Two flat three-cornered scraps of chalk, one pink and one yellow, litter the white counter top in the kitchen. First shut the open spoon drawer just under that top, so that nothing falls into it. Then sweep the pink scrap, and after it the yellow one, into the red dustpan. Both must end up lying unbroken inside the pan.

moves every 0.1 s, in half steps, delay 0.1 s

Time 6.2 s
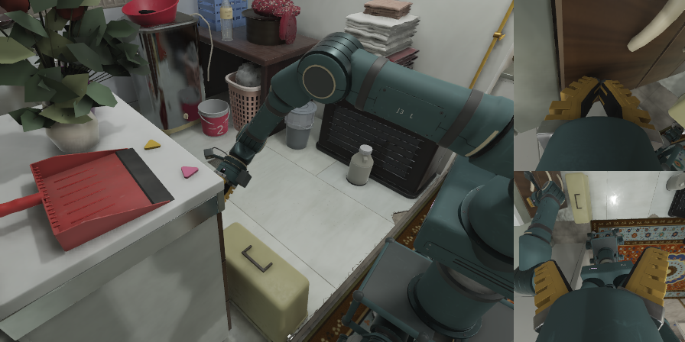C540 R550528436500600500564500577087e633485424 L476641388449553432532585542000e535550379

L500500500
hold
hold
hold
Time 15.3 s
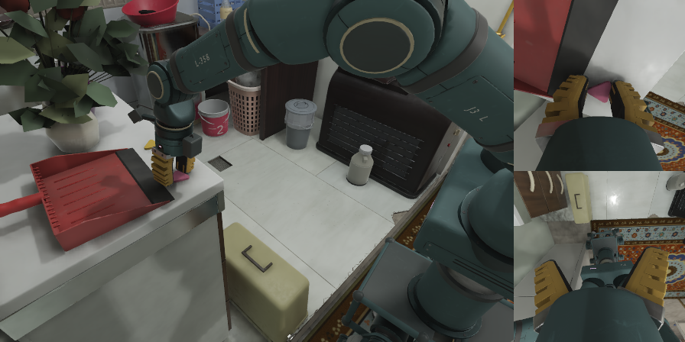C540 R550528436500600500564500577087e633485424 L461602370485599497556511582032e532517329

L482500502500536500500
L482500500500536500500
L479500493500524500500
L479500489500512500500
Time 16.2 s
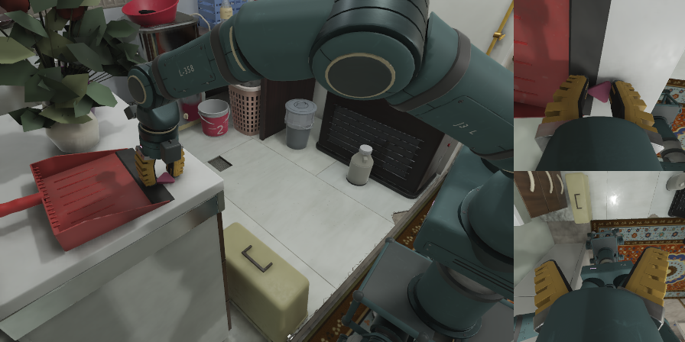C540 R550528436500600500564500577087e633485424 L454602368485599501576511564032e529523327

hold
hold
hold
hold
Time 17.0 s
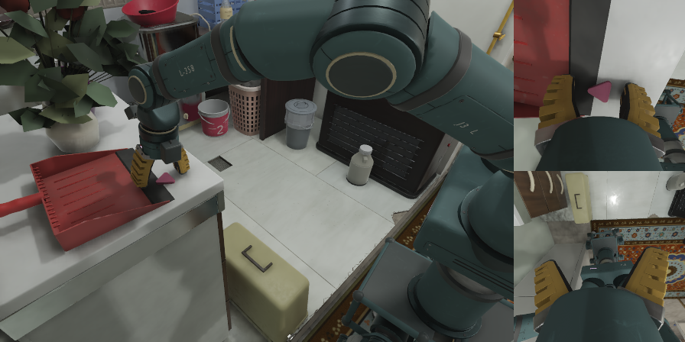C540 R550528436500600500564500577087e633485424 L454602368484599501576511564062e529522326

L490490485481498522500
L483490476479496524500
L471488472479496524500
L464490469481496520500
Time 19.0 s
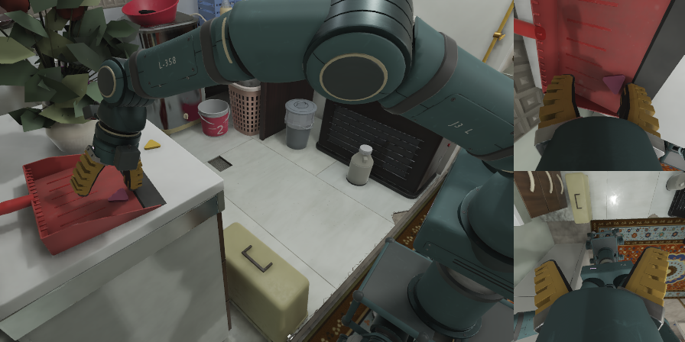C540 R550528436500600500564500577087e633485424 L436594352464591481568540561062e528525329

L510496598524490487500
L507506606526488487500
L507510608528488487500
L508508612530488490500
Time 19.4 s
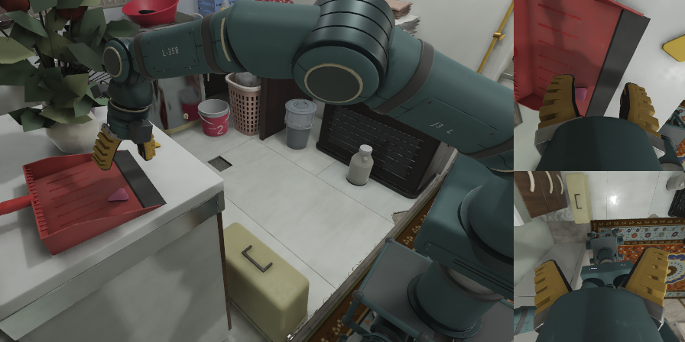C540 R550528436500600500564500577087e633485424 L438593372472596494566523572062e526529336

L505508605527490491500
L506508599525490493500
L504506581521492495500
L503504557517494496500
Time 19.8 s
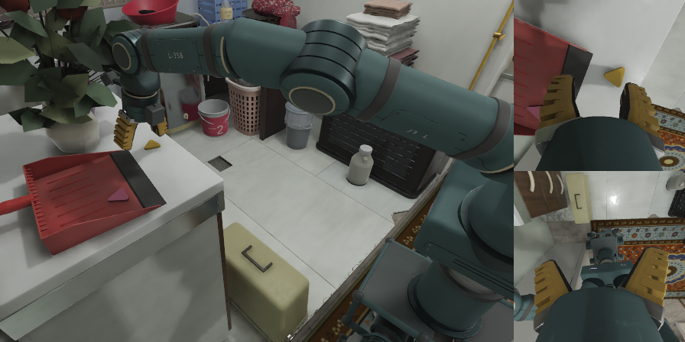C540 R550528436500600500564500577087e633485424 L440594393478597510561505579062e524538347

L500502528
hold
hold
hold
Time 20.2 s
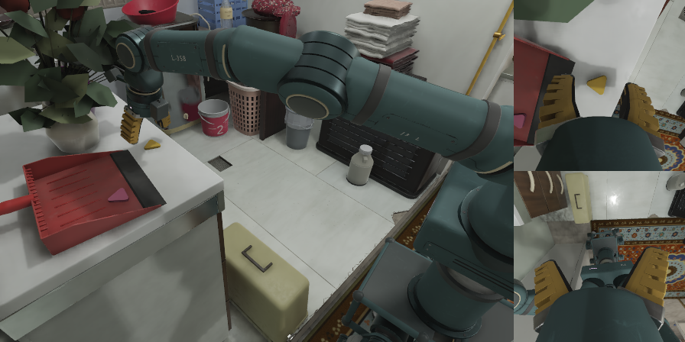C540 R550528436500600500564500577087e633485424 L440595399479597515560500580062e524543351

hold
L500500500
L500510500502502500483
L498524500
L494536499500502500500
L494538501500502500500
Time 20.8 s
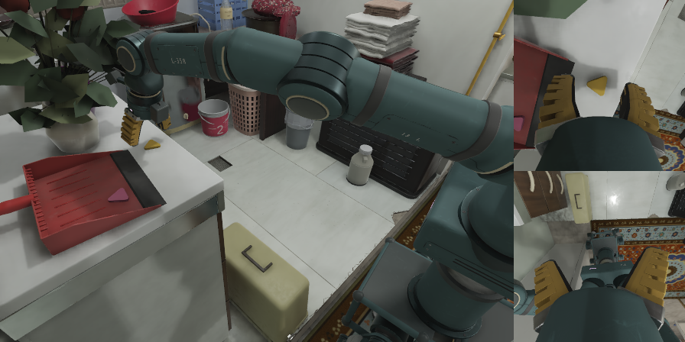C540 R550528436500600500564500577087e633485424 L440597399479596516560500580062e524543350

L496528500500502500500
hold
hold
hold
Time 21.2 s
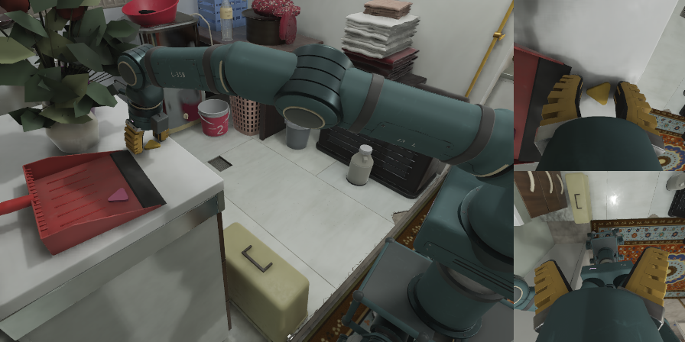C540 R550528436500600500564500577087e633485424 L439602399479597516561500579046e523547351

hold
hold
hold
L500502500500500500480
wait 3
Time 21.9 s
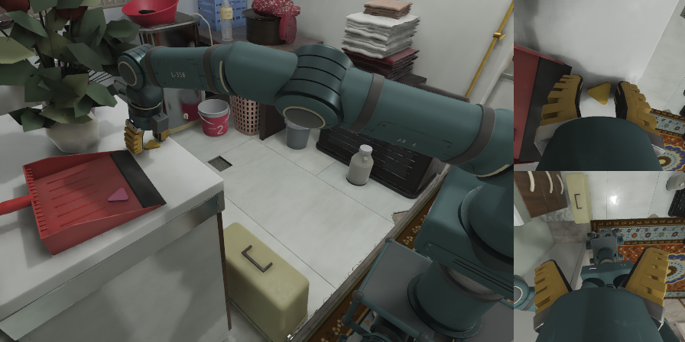C540 R550528436500600500564500577087e633485424 L439602399479597516561500579046e523547351

hold
L501502504
hold
hold
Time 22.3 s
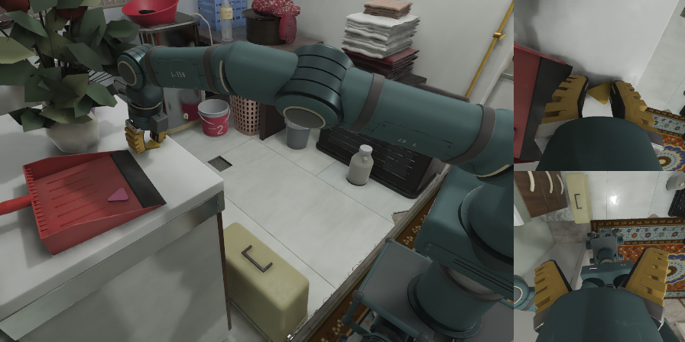C540 R550528436500600500564500577087e633485424 L439602399479597516561500579032e523547351

L500502500500500500494
hold
L500502500496498503500
L500498500487496508500
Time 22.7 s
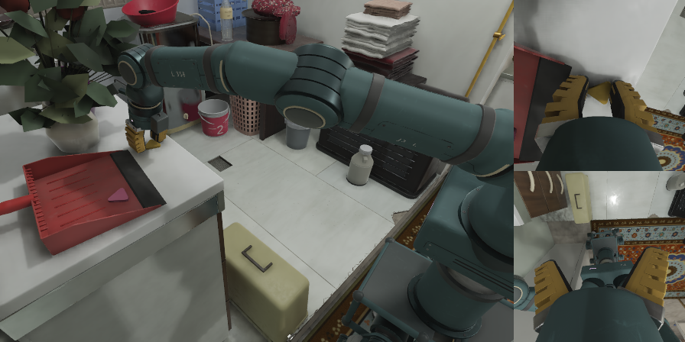C540 R550528436500600500564500577087e633485424 L439602399479596516561500579032e523547351

L503496494485498510500e507476495
L508498485491504507507
L510498467498510504500
L514500455500516502500
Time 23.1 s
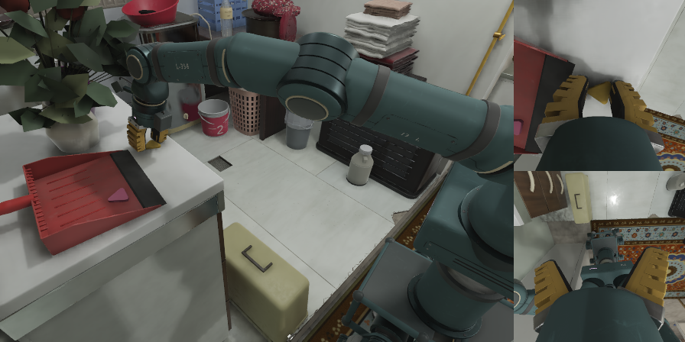C540 R550528436500600500564500577087e633485424 L440601398474596508561510579031e524542350

L515500447500518500500
L517500448500520500500
L517500448500520500500
L517500448500520500500
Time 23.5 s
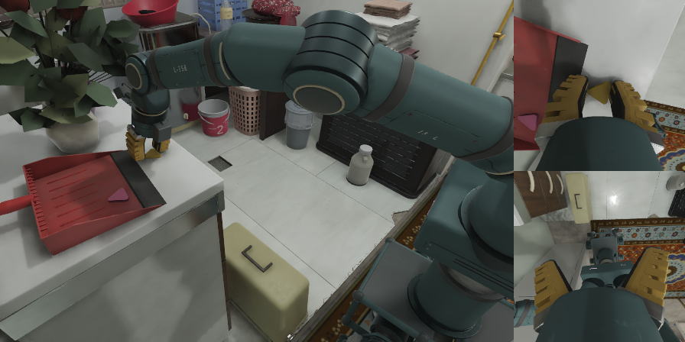C540 R550528436500600500564500577087e633485424 L443601388474596511570510571032e524534338

L508500453500516498500
L492500465
L486500480
L491500493498502500500
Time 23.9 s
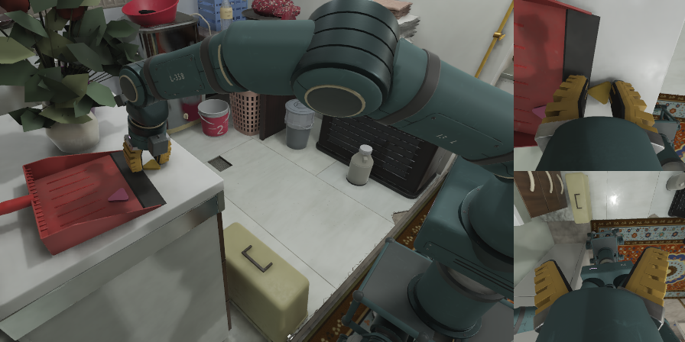C540 R550528436500600500564500577087e633485424 L444601378476596514577510563032e525530329

hold
L500500500
hold
L500502500502498500531
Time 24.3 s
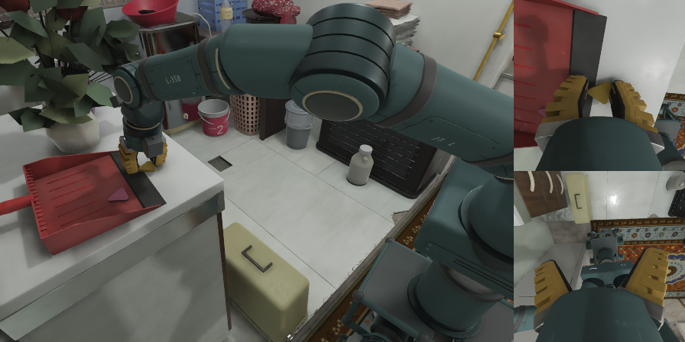C540 R550528436500600500564500577087e633485424 L443601377476596514578510562032e525531329

L500500500
L500500500500500500500
hold
hold
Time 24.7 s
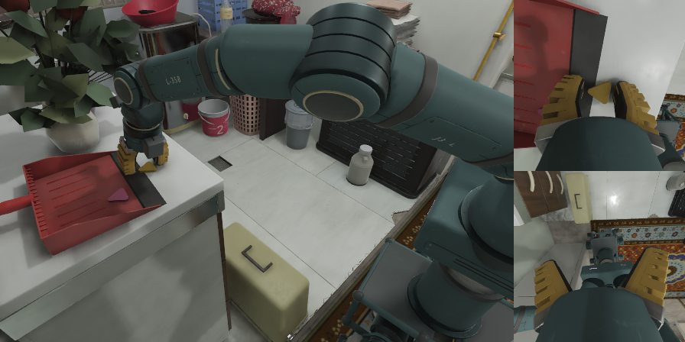C540 R550528436500600500564500577087e633485424 L443601377476596514577510563055e525531329

hold
L498498498496498503500
L497494494487496508500
L495490489476496511500
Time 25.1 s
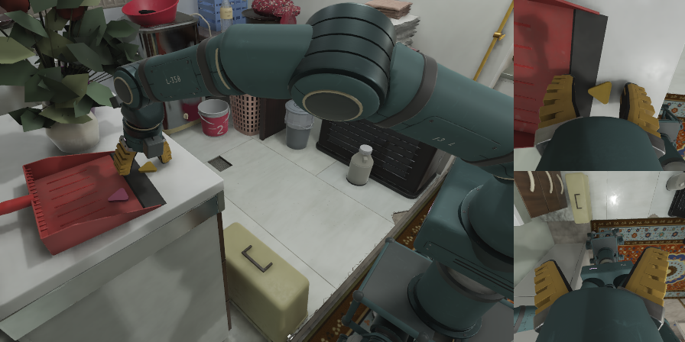C540 R550528436500600500564500577087e633485424 L443601377475596513577511563061e525531330

L494488485472494515500
L488490482470494516500
L480492481469494518500
L472492480470496516500
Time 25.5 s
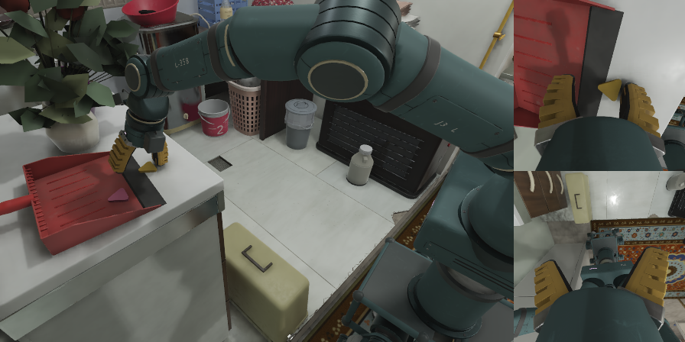C540 R550528436500600500564500577087e633485424 L441599374466594495573530562061e527527335

L469492478474496513500
L465492475483498510500
L463492471
L462494469
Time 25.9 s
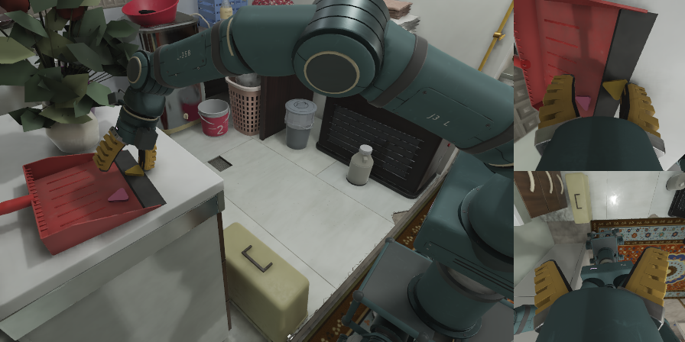C540 R550528436500600500564500577087e633485424 L435597370458588478567547557062e527529342

L462498469
L467502474
L467504474498500502500
L469506476
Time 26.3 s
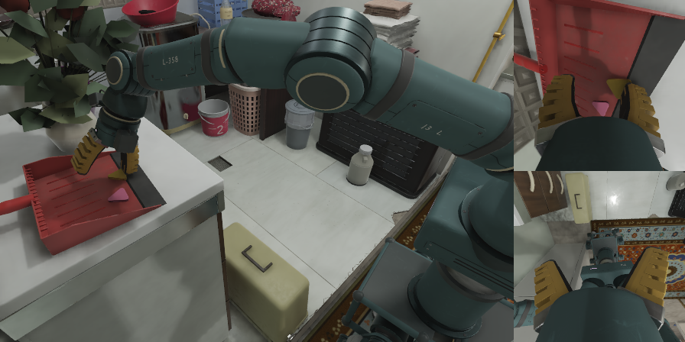C540 R550528436500600500564500577087e633485424 L428595364457588478567547557062e524535341

L470506480
L483500488
L498488500
L507476509
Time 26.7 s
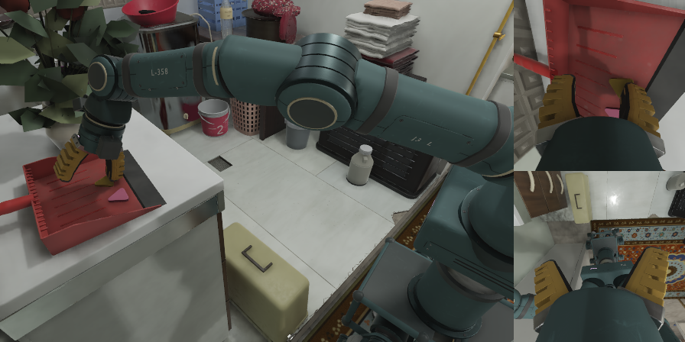C540 R550528436500600500564500577087e633485424 L423596360457587477567548556061e522541342

L513466512
L513474510
L505488505
hold
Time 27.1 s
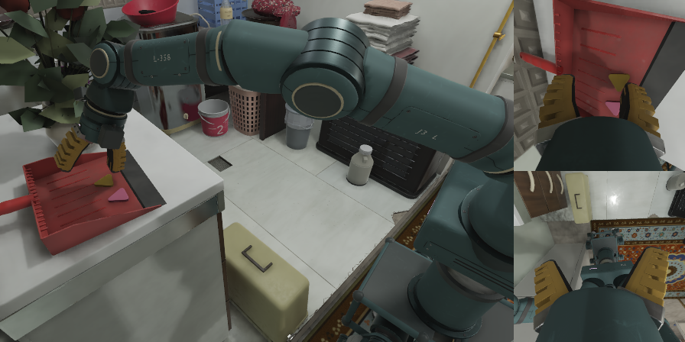C540 R550527436500600500564500577087e633485424 L425590362456587477567549556061e524536341

L500500500
hold
hold
L510492501500500496526
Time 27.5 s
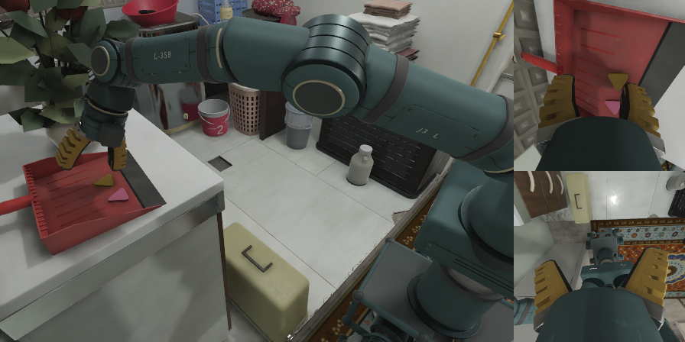C540 R550528436500600500564500577087e633485424 L425590362456587477567548556061e524536341

L524484505501500492500
L541468507503500488500
L555460509506500487500e520444472
L564452508506502485500e524440469
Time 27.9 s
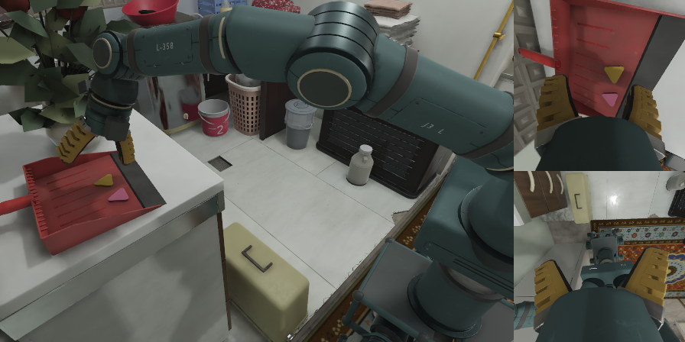C540 R550528436500600500564500577087e633485424 L430587363461589478569545557083e526531340

L567452508504502482500e528444473
L567452510504500480500
L563454512504500482500
L550464506504500486500
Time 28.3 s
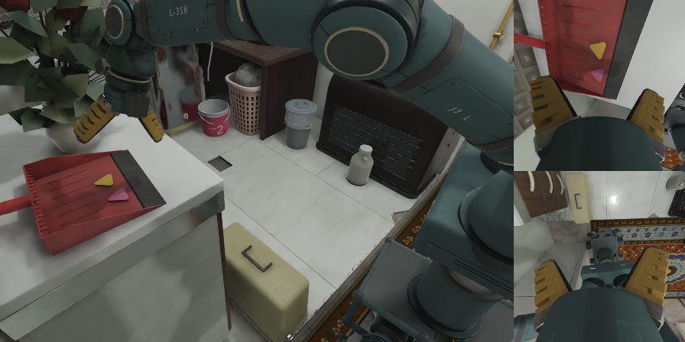C540 R550528436500600500564500577087e633486424 L443577365471594481574535558087e531519334

L534476504503500490500
L518488502
L506496503500500496500
hold
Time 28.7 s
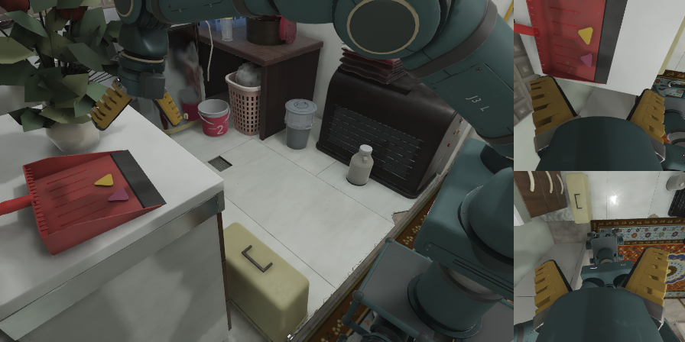C540 R550528436500600500564500577087e633486424 L451572366477596483576528558087e534514332

hold
hold
hold
hold
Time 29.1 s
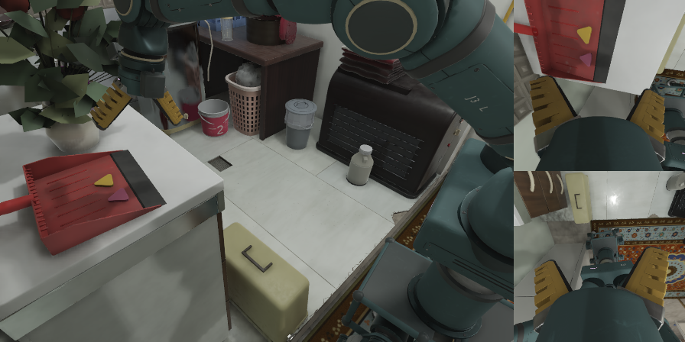C540 R550528436500600500564500577087e633486424 L451572366478596483577527558087e534514332

hold
hold
hold
hold
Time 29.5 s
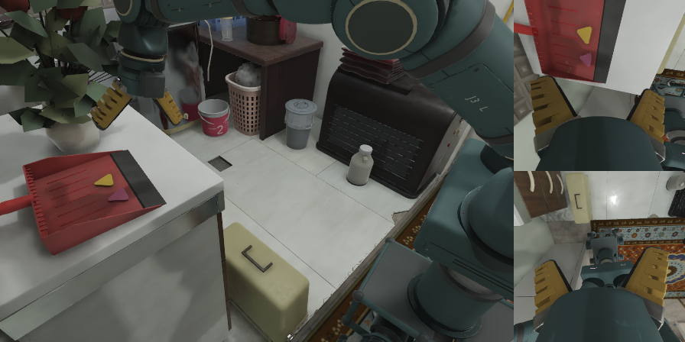C540 R550528436500600500564500577087e633486424 L451572366478596483577527558087e534514332

hold
hold
hold
hold
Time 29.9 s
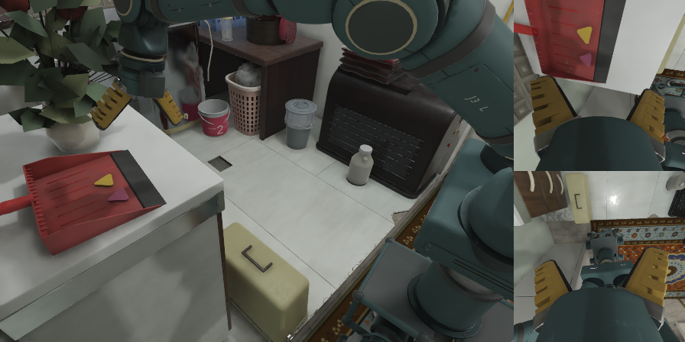C540 R550528436500600500564500577087e633486424 L451572366478596483577527558087e534514332

done
